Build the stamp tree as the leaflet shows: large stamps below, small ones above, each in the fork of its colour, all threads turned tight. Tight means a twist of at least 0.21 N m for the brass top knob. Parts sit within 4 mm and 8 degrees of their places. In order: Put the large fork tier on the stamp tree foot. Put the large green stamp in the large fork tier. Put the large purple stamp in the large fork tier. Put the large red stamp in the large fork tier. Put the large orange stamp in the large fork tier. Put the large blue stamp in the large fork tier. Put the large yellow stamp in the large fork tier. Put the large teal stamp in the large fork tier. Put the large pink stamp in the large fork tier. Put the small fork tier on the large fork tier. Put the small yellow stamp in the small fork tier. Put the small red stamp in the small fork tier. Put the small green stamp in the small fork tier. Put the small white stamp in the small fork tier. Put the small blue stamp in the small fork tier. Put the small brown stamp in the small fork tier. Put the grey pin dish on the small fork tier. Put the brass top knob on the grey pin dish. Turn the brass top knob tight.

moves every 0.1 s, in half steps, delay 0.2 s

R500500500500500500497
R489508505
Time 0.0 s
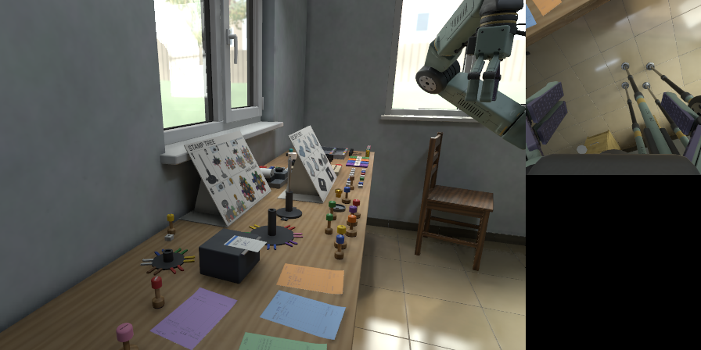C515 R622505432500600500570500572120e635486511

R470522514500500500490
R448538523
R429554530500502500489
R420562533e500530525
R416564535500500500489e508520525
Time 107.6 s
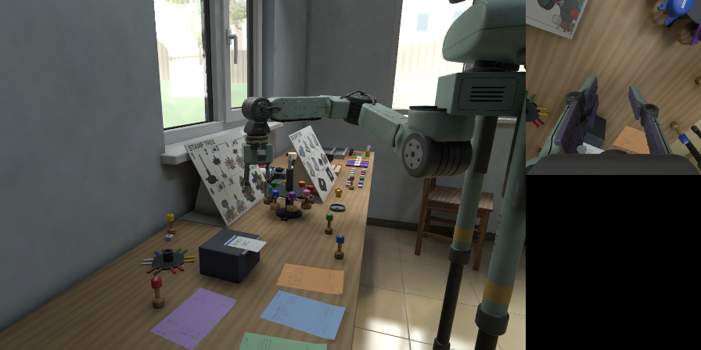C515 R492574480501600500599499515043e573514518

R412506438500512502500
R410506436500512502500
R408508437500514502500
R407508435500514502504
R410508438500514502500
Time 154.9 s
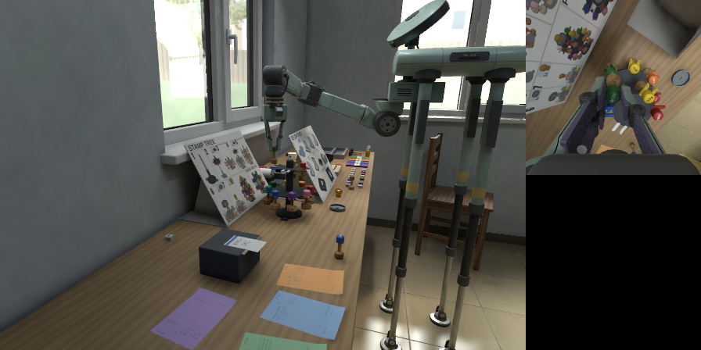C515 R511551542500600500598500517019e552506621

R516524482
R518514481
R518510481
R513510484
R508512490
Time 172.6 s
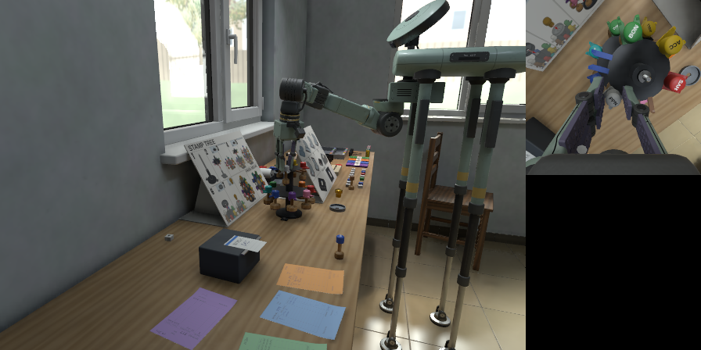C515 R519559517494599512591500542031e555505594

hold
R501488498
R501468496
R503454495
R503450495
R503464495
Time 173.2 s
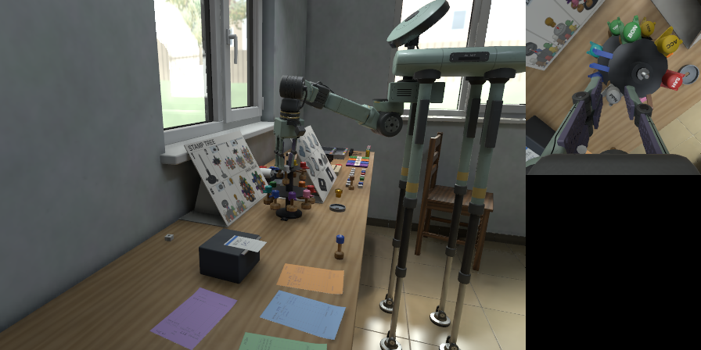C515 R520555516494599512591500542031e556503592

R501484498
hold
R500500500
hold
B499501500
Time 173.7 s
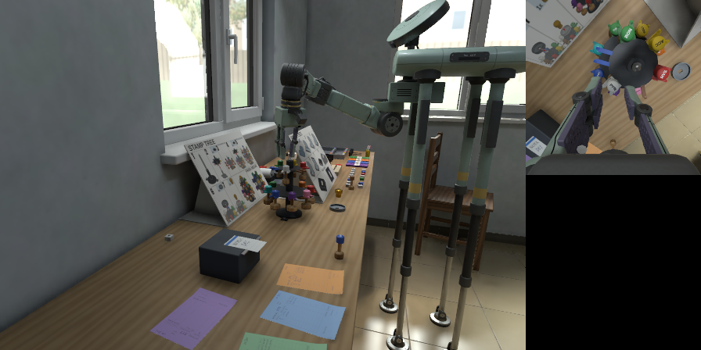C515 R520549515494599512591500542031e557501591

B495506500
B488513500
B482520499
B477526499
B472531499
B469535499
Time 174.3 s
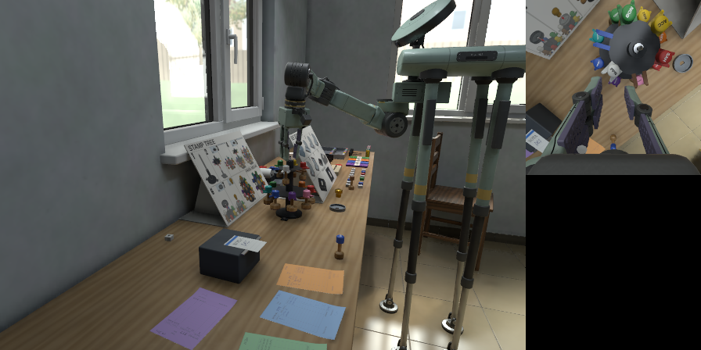C515 R524549506494599512591500542031e561501581

B466537499
B464540498
B464540498
B465539499
B466538499
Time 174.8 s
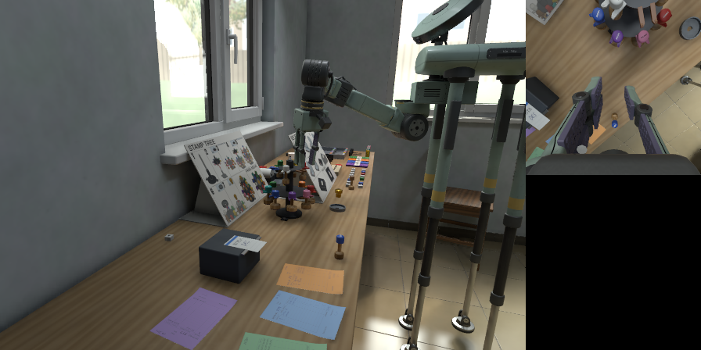C515 R535549481494599512591500541031e572501556

B469535499
B473531499
B476526499
B482520499
B488513499
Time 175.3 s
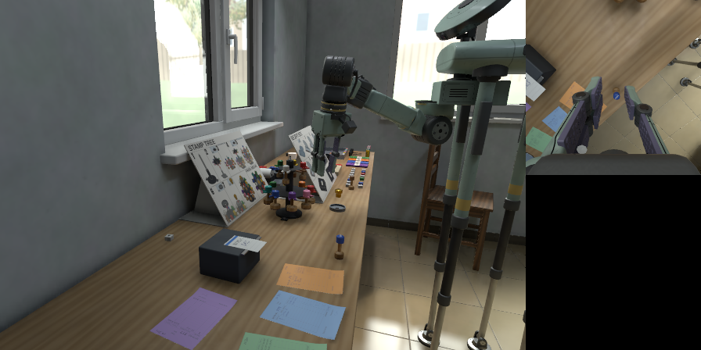C515 R543549459494599512591500541031e581501534

B494507500
hold
hold
R500502500500500500503
R505518495498500499500
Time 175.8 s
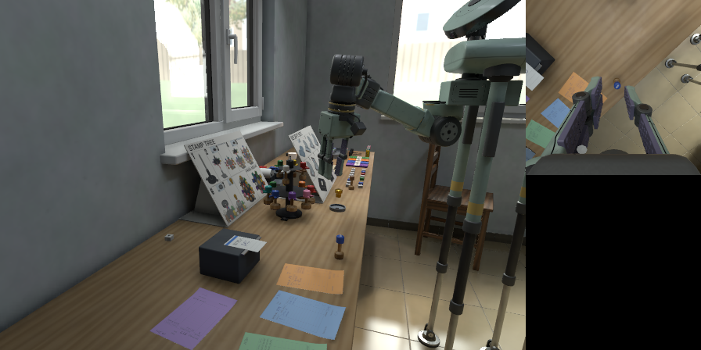C515 R545549454494599512591500541031e583501530

R509538487495500497508
R514560482491498496500
R517576477489498497508
R519582477488500495500
R519578477488498495505
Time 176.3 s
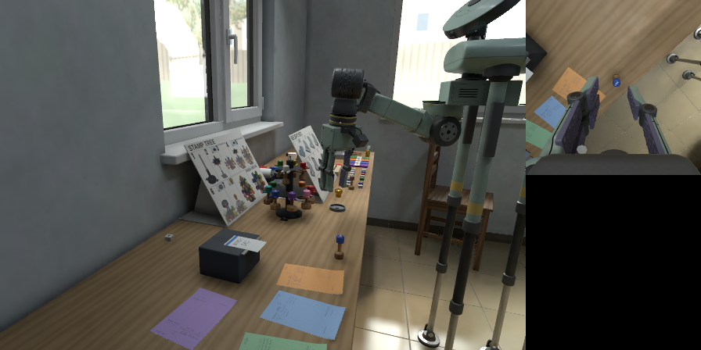C515 R548561451497600507591500542043e580507532

R516564480491498496500
R509542487493500498500
R505520495
R502506500
R500500500
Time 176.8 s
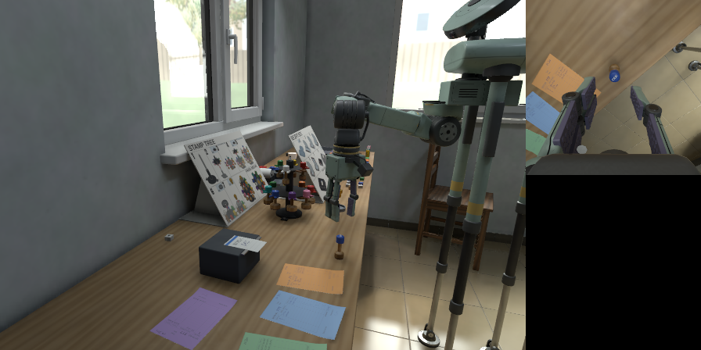C515 R552575447500600500591500542048e578514533

hold
R500504500500500500494
R500520502
R499540502500500500488
R499556504
R501562504
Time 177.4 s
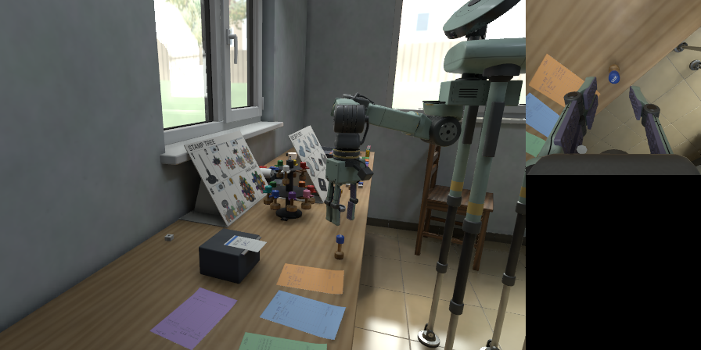C515 R551580447500600500591500542037e577516534

R500554502
R500540500
R500520500
hold
hold
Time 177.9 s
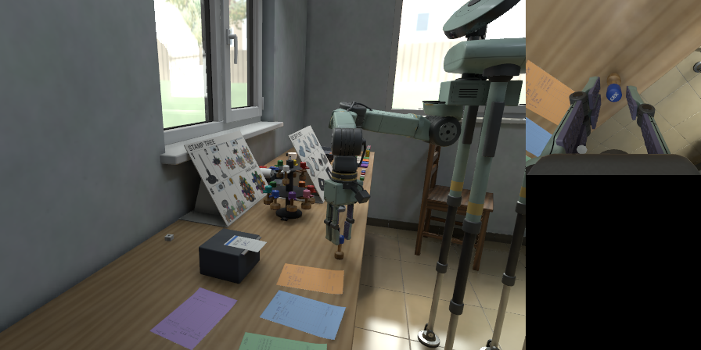C515 R551592447500600500591500542036e576522534

R500500500500500498465
hold
hold
hold
hold
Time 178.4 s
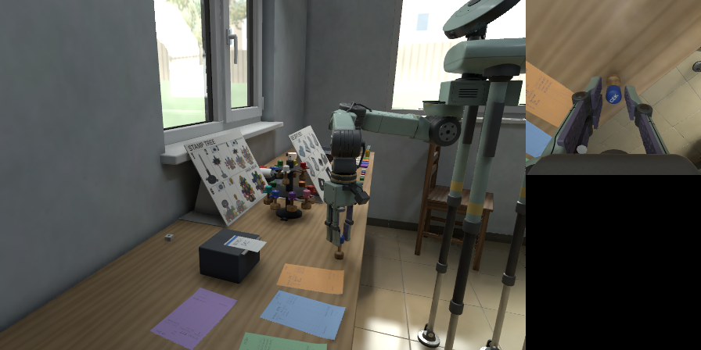C515 R551592447501600500591500542024e576522534

hold
hold
hold
R500496500
R500476500
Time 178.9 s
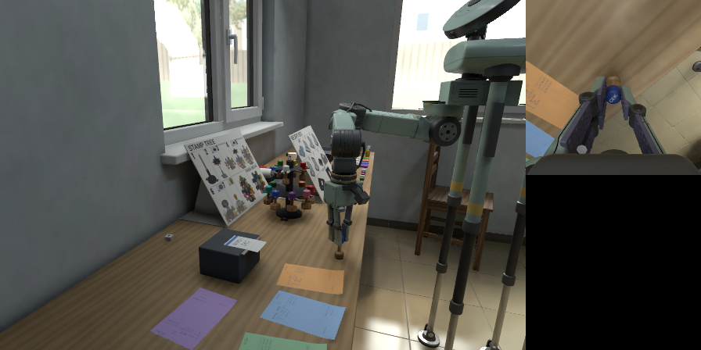C515 R551592447501600500591500542019e576522534

R500452500
R500432500
R499424502
R498430507
R492438510
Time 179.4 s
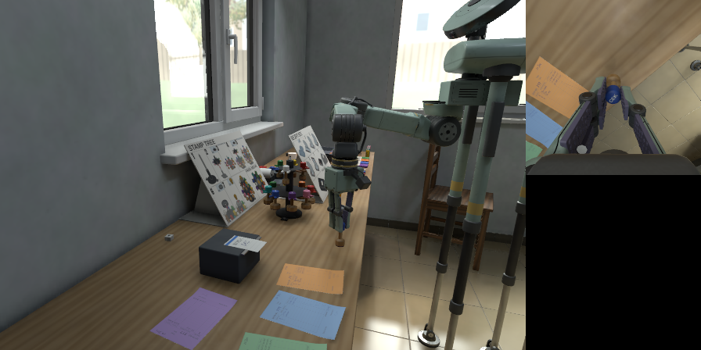C515 R551579448501600499591500542019e577516535

R489448515
R485452522
R481458530
R478464534
R471470542
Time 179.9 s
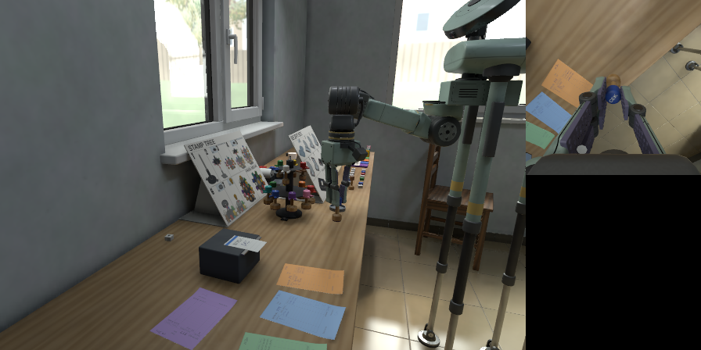C515 R548564453501600499591500542019e578509538

R466472552
R457470566
R448466581
R445466586
R445466586
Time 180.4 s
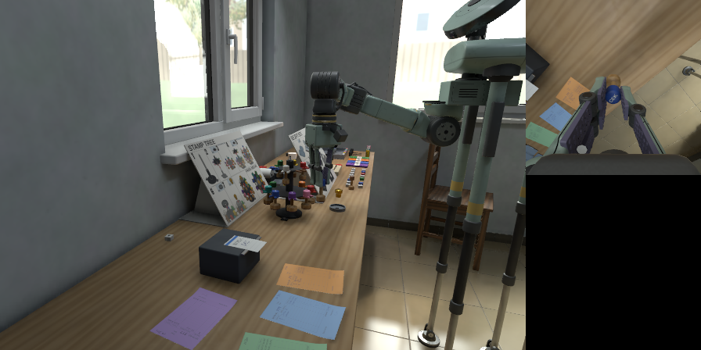C515 R537556469501600499591500542019e578506549

R445466584
R443466584
R443470586
R444474588
R443478586
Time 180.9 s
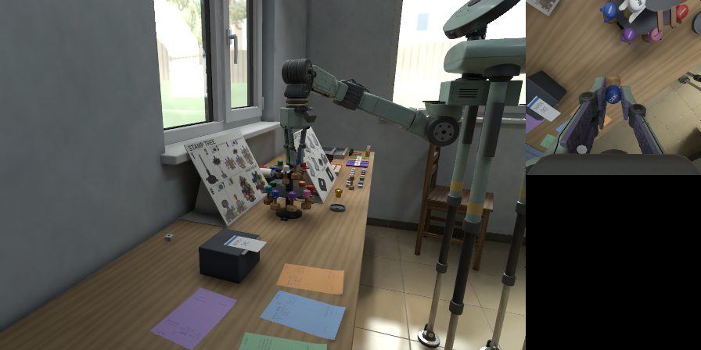C515 R522546492501600499591499542019e579503559

R443482586
R445486584
R445490584
R455496569
R472500544
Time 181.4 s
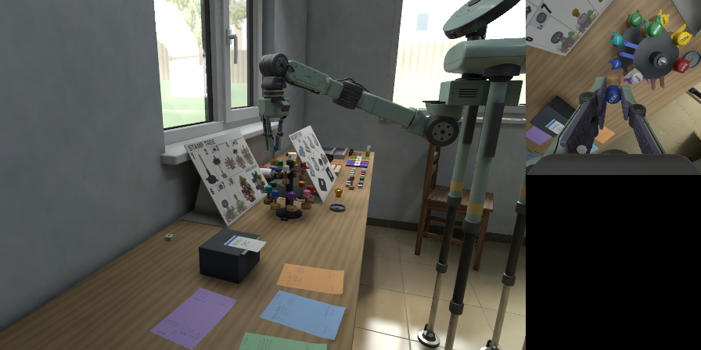C515 R506542516501600499591499542019e580504562

R485500522
hold
hold
hold
hold
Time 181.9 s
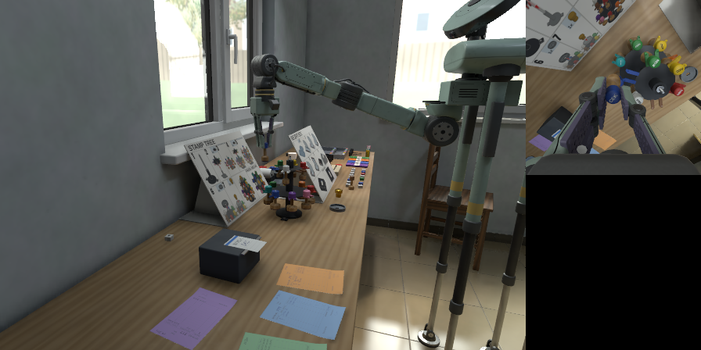C515 R502542522501600500591500542019e579504562

R505516505
R509532510
R509546510
R507552504
R511548501
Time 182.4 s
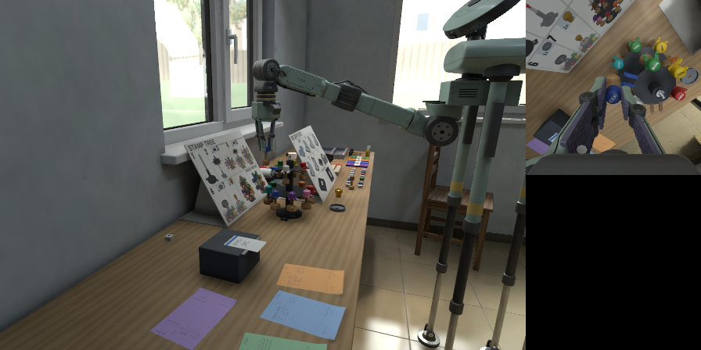C515 R504548523501600500591500542019e580506568

R515540502
R519526503
R524518504
R526512504
R524510504
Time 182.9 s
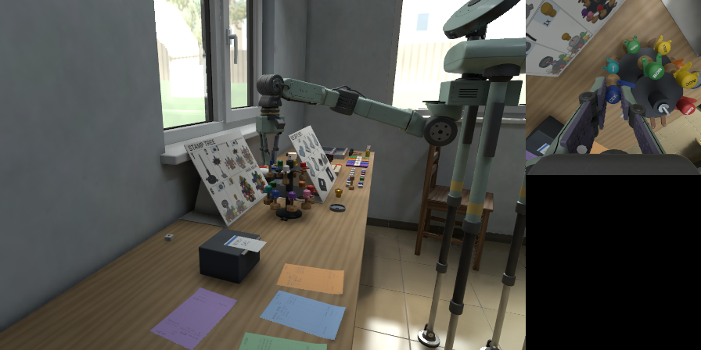C515 R508557524500600500591500542019e581510576

R517510504
R511510501
R506508500
R502502500
hold
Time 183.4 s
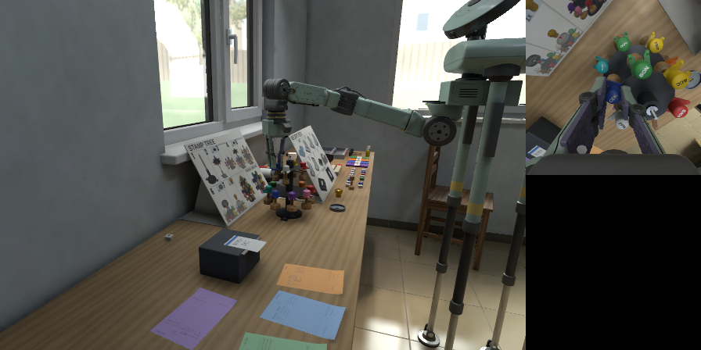C515 R512560525501600500591500542019e582510581

hold
R500500500500500500511
hold
hold
hold
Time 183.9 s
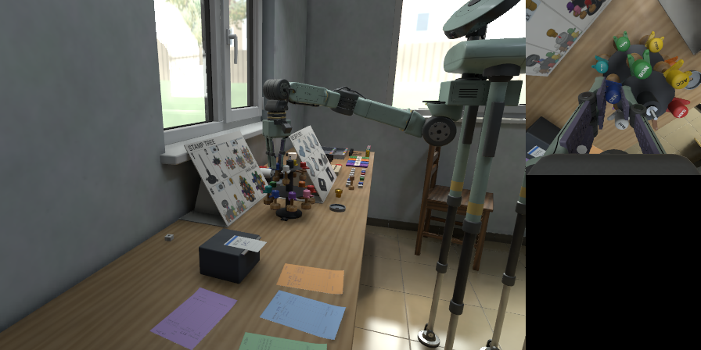C515 R512560525501600500591500542026e582510581

R500496500
R500478500
R500456500
R502436501
R505428505
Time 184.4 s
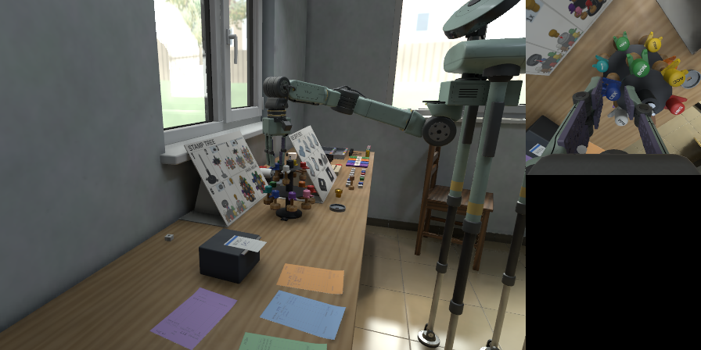C515 R512555525501600499591500542030e582508580

R510444508
R514464513500500502503
R524484523
R536496530
R548508542e535490564
